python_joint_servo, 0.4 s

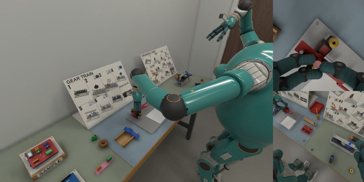R joints 66 91 13 136 -56 90 -48, 288 -199 405, 45 44 -78, 61 -79 -9, 126, tips 0 -75 146, 12 74 147, -12 74 147. L joints 51 75 -36 96 -99 92 -22, 463 398 59, -1 0 -100, 62 -79 0, 0, tips 0 10 129, 12 -13 131, -12 -1 127. Torso joints 466. Base. Camera 30 897 589, 57 -64 -51, -76 -65 -2
right.servo_j([1.146, 1.594, 0.225, 2.380, -0.983, 1.570, -0.836])
right.gripper.move(0.126)
right.move_thumb(0.000, -0.075, 0.146)
right.move_index(0.012, 0.074, 0.147)
right.move_middle(-0.012, 0.074, 0.147)
left.servo_j([0.887, 1.302, -0.624, 1.684, -1.729, 1.602, -0.390])
left.gripper.move(0.000)
left.move_thumb(0.000, 0.010, 0.129)
left.move_index(0.012, -0.013, 0.131)
left.move_middle(-0.012, -0.001, 0.127)
torso.move(0.466)
base.move(0.000, 0.000, 0.000)

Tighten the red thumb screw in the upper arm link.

right.servo_j([1.147, 1.595, 0.227, 2.382, -0.981, 1.570, -0.834])
left.servo_j([0.881, 1.301, -0.614, 1.683, -1.728, 1.612, -0.185])
left.move_thumb(0.000, 0.010, 0.128)
left.move_index(0.012, -0.012, 0.131)
left.move_middle(-0.012, 0.000, 0.127)
